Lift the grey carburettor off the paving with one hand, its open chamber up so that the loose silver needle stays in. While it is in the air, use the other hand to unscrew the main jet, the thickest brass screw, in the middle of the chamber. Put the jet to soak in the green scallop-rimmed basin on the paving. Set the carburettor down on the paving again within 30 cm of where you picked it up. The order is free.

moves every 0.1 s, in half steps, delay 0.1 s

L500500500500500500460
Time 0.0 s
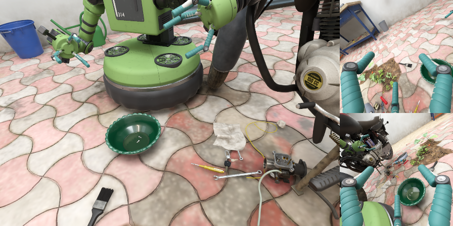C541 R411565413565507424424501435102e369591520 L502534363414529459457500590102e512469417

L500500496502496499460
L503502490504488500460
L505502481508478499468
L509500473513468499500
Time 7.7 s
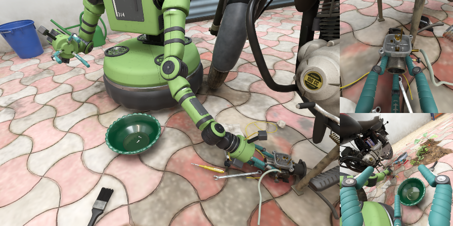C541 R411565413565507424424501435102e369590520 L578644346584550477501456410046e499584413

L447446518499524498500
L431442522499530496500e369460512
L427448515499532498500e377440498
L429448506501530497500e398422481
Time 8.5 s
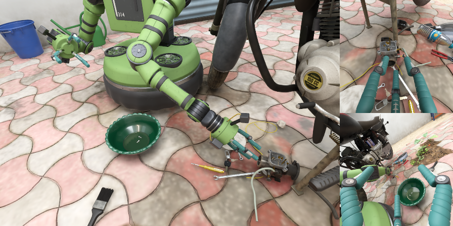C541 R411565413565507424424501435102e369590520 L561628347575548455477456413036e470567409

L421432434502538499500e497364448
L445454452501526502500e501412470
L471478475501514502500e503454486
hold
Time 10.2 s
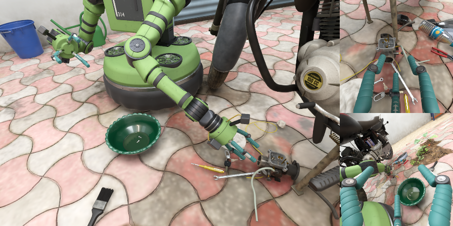C541 R411565413565507424424501435102e369590520 L560629347575556464487459410057e470564407

L517520517503486503500
L510510509
hold
hold
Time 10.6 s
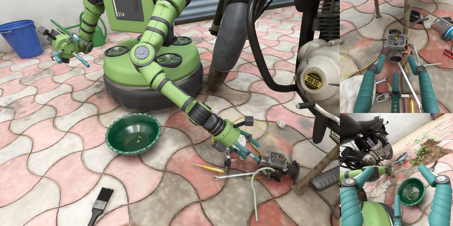C541 R410565413565507424424501435102e369590520 L563634350576558472497460408057e474569409

hold
hold
L509510496501498502500
L519522495
L531532490499496503500
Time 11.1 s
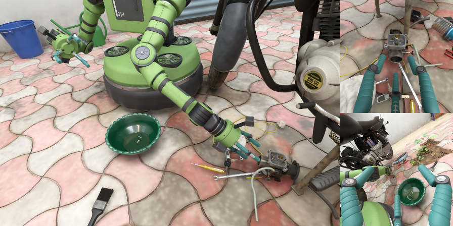C541 R411565413565507424424501435102e369590520 L564634350576559473498460408057e474569409

L534538489
L534534487
L529528491
L525522493
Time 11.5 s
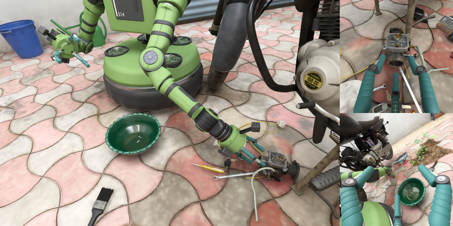C541 R410565413565507424424501435102e369590520 L569639349576559474500460408057e481573408

L521518492
L519516493
L517514494
L511510496
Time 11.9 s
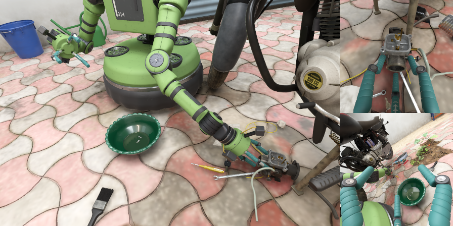C541 R411565413565507424424501435102e369590520 L572642347576559474500460408057e486576408

L507506497
hold
L502500499500500500460
L500500500500500500460
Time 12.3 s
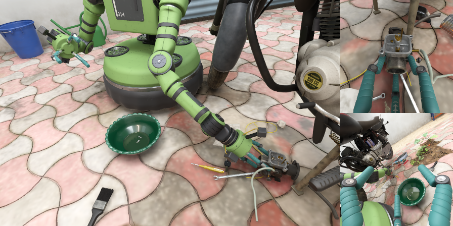C541 R411565413565507424424501435102e369590520 L573643347576559474500460408057e489577408

L500500500500500500460
L500500500500500500490
L500500500500500500490
L500500500500500500490
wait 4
L500486500
L496472500500502500500
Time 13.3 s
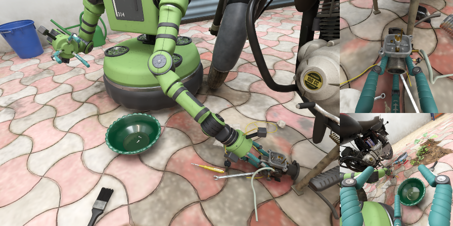C541 R411565413565507424424501435102e369590520 L573643347576559474500460408046e489577408

L482460498497508499500
L467452498496516495500
L447448495495522491500
L430446490492528486500
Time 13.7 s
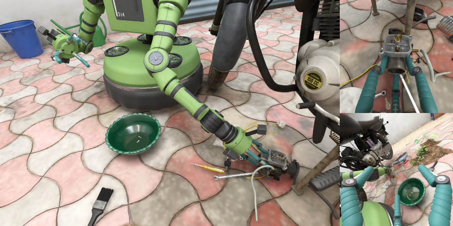C541 R411565413565507424424501435102e369590520 L571639347575559471497460409046e484573406

L418436476491534482500
L410428462490540480500
L408416445492544484500e452380465
L405406431494548490500e475358452
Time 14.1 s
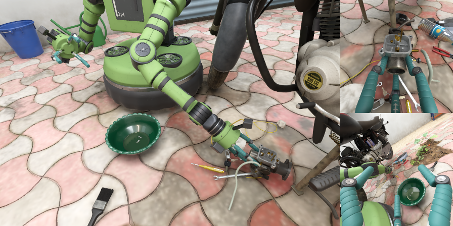C541 R411565413565507424424501435102e369590520 L560631344573553457479457412046e472563406

L407402426496552495500e493352453
L409402426497554499500e503364463
L415404434497556499500e502382478
Re501496502 L419408445497556499500e500402489
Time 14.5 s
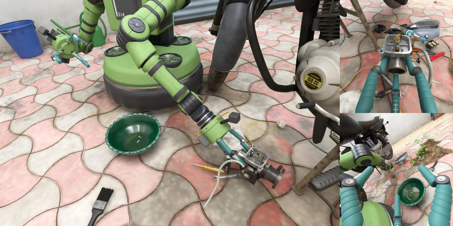C541 R411565413565507424424501435102e369590520 L547618334562549438456457421046e470542399

Re501498502 L427414460497556499500e497420497
L431420471498554501500e493436503
L433428481498554501500e491450505
L432432490498554501500e490456508
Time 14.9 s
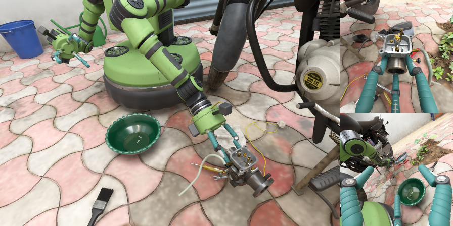C541 R411565413565507424424501435102e369590520 L535605327541549423435457438046e470527397

L434436500497554499500e500458504
L434442506497554499500e505458502
L435444510497554499500e507462502
R500498500501500502460 L435448514498554501500
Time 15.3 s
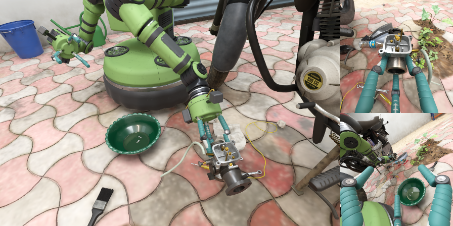C541 R411565413565507424424501435102e369590520 L525596326517549415420457459046e469520398

R501500497506500504460 L434452519498554501500
R502500493514500509460 L434456523498554501500
R504500488525502514460 L432460528497554499500
R506500483533502519460 L430464531497554499500
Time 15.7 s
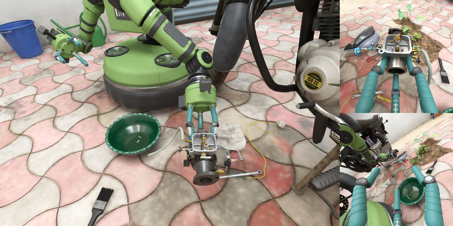C541 R411565413565510424424501435068e368589519 L515589329492549413412456483046e470515398

R508500476539504524465 L427468534497554499500
R510500470543506528500 L426472535498554501500
R512500463546506530500 L424478538498554501500
R516498458546508531500 L423482540496554501500
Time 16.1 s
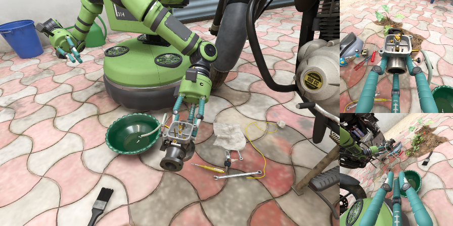C541 R412565410562531428423505436016e361585509 L504584334469550419410457508046e470513399

R521498449546508531500 L418486544496554501500
R525498443546508531500 L415490547496554501500
R531498437546508531500 L412494551498554501500
R535500429546508530500 L409498554498554501500
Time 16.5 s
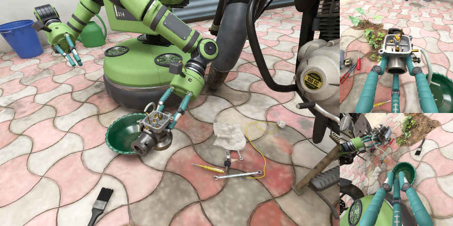C541 R415565403553556436420507440016e359576487 L492582340447549431416457533046e469513400

R540500420546506530500 L408504557498554501500
R545502416546506530500 L403508561499556503500
R546502414544506532500 L401514561499556503500e483504511
R547504416544506532500 L397518565499556503500e483498513
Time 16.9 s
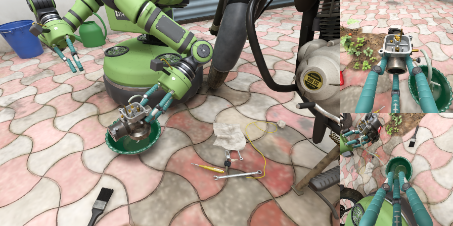C541 R421566391541577451417509445016e365564464 L478583349430550448428457555046e465515401

R543504421544508532500 L393524567499554503500e489486511
R542506430544508532500 L390528570499554503500e480492516
R534512444543508533500e612392423 L390532570501552502500
R528522457543508533500e610392441 L394534569501550502500e473508519
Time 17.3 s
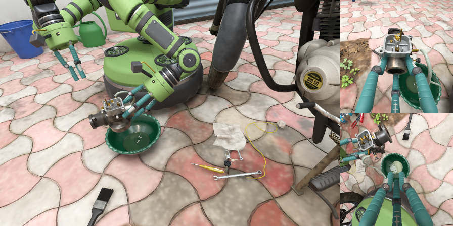C541 R427566379525592471414508450016e380548446 L462587358418550470447457573046e462515404

R517530472537508531500e599406458 L403534565501544502500e479506517
R509536486534508528500e592424471 L415532558499538503500e482510513
R502538495526506522500e576450481 L429528549499530503500e483512513
R500532500520506518500e562470489 L442522539499524503500
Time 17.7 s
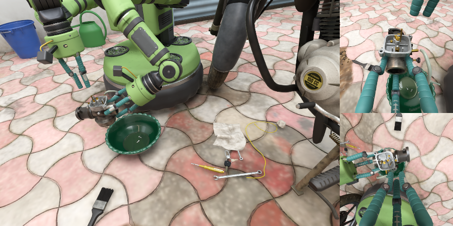C541 R431570373508599491411503455016e396533438 L447592368414550491466457584046e458516407

R498522501e539484491 L461514526501516502500
hold
hold
R500502500501500502500
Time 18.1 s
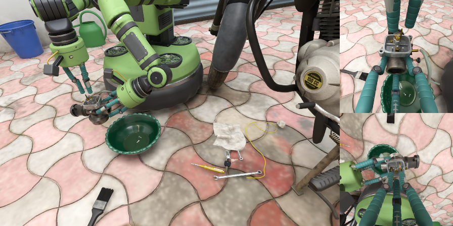C541 R431574373500600500410500457016e403530437 L440595373413550500476457587046e455517409

L501498502500500504500
hold
hold
L500498500
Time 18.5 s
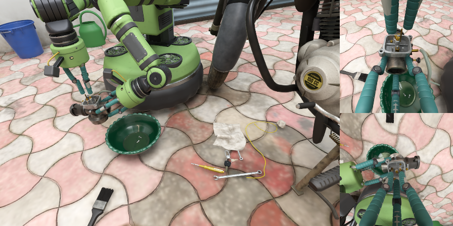C541 R431575373500600500410500457016e404529437 L439596373413549501476456587046e455517409

hold
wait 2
R501504504499500496500
R500510506498498494500
R498518507500498494500
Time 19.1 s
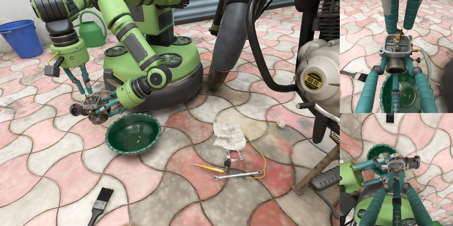C541 R431575373500600500410500457016e404529437 L439596373413549501477456587046e456518408

R500522504
R501522502
R500520500499500498500
R500518500499504498500
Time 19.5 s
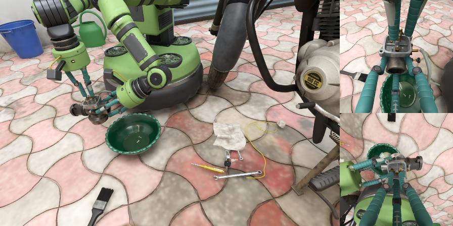C541 R431578374503600500410502456016e401532437 L439596373413549501476456587046e456518408

R500514500500510500500
R500510500500524500500
R500504500500536500500
R500502500500544500500
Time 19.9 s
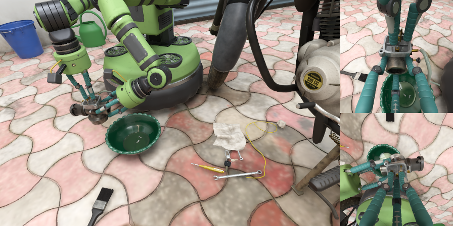C541 R431580374503600500408502462016e401534437 L439596373413549501477456587046e456518408

R500500500500546500500
R500500500502540499500
R500500500502530499500
R500500500500520500500
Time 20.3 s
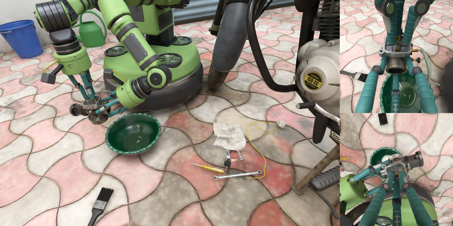C541 R431580374503600499401503484016e400534437 L439596373413549501477457587046e456518408

R500500500500510500500
hold
hold
hold
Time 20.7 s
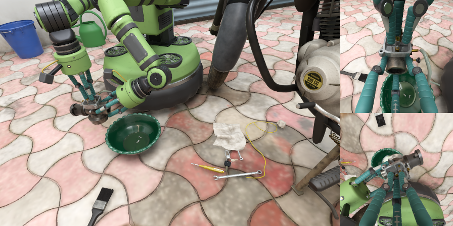C541 R431581374503600499401503490016e401534437 L439596374413549501477457587046e456518408

hold
R498500501500492500485
R498500501498454501500
R497500499498408501500
R500498500496370501500
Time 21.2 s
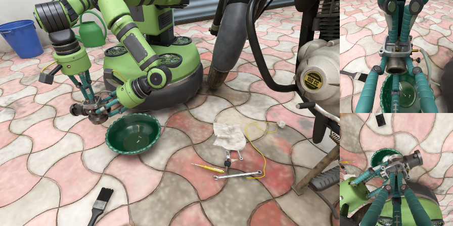C541 R430581374503600499401503485007e400534437 L439596374413549501477457587046e456518408

R500498500496354501500
R501498502496366501500
R499498503496388501500
R501500502498426501500
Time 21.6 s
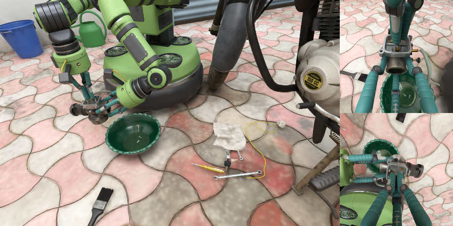C541 R430581374503600499432501427006e400533437 L439596374413549501477457587046e456518408

R500500500500466500510
R500500500502528499507
R500498500502586499500
R500498500504628499500
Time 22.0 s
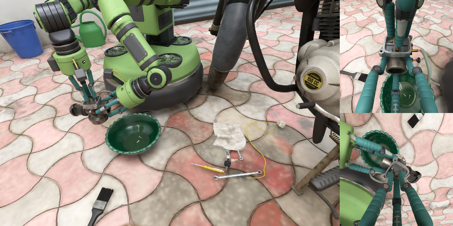C541 R430581374503600499454501411016e400532437 L439596373413549501476457587046e456518408

R500500500504646499500e503512501
R500500500504634499500
R500500500502612499500
R500500500502574499500
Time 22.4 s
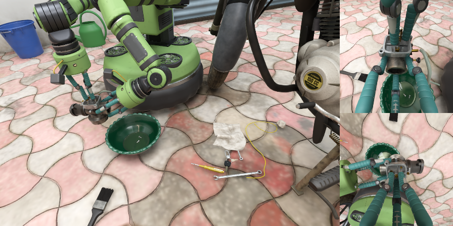C541 R430581374503600499409503458013e400533437 L439596373413549501476457587046e456518408

R500498500500534500487
R500500500500472500500
R500500500498414501500
R501500502496372501500
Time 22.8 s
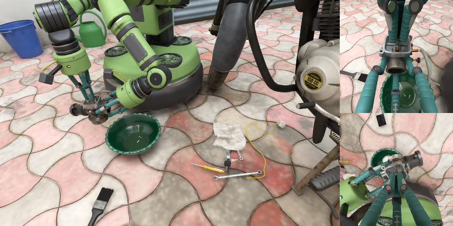C541 R430581374503600499401503485007e400534437 L439596374413549501477457587046e456518408

R501498502496354501500
R500498500496366501500
R500498500496388501500
R500500500498426501500
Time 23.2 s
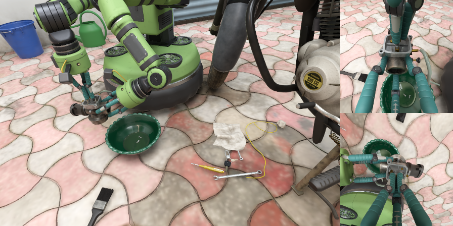C541 R430581374503600499432501427006e400533437 L439596374413549501477457587046e456518408

R500500500500466500510
R501500502502528499507
R501500502502586499500
R500498500502628499500
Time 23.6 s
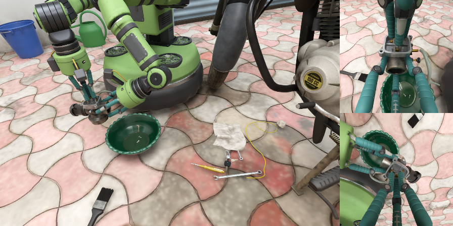C541 R430581374503600500454501411016e400532437 L439596373413549501476457587046e456518408

R498498501504646499500e502512499
R500498500504634499500
R500500500504612499500
R500500500502574499500
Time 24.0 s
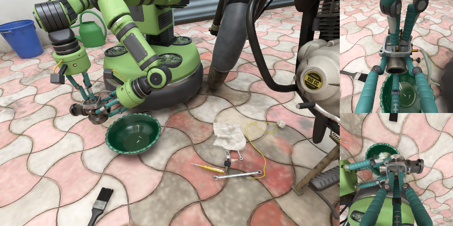C541 R430580374503600499409503458013e400533437 L439596373413549501476457587046e456518408

R500500500500534500487
R500500500498472501500
R500500500498414501500
R500500500496372501500
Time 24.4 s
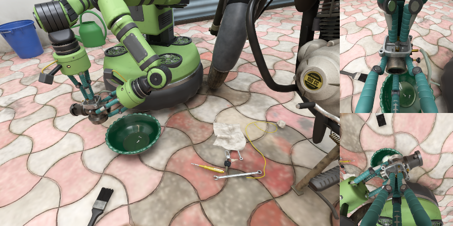C541 R430581374503600499401503485007e400534437 L439596374413549501477457587046e456518408

R500498500496354501500
R501498502496366501500
R501498502496388501500
R501500502498426501500
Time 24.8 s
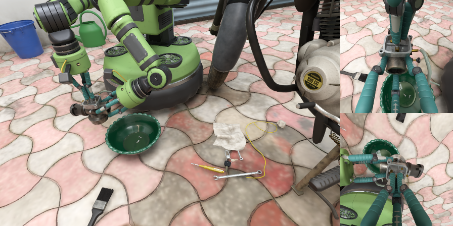C541 R430581374503600499432501427006e400533437 L439596374413549501477457587046e456518408

R500500500500466500510
R500500500502528499507
R500500500502586499500
R500498500504628499500
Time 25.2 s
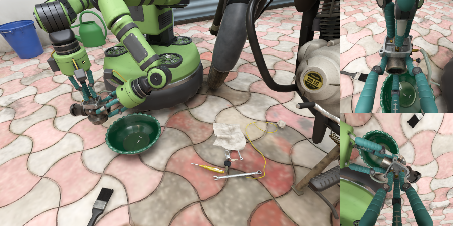C541 R430581374503600500454501411014e400532437 L439596373413549501476457587046e456518408

R500500500504646499500e503514501
R500500500504634499500
R500500500502612499500
R500498500502574499500
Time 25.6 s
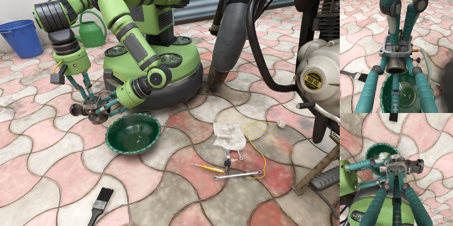C541 R430581374503600499409503458013e400534437 L439596373413549501476457587046e456518408

R500498500500534500487
R498500501500472500500
R500500500498414501500
R501500502496372501500
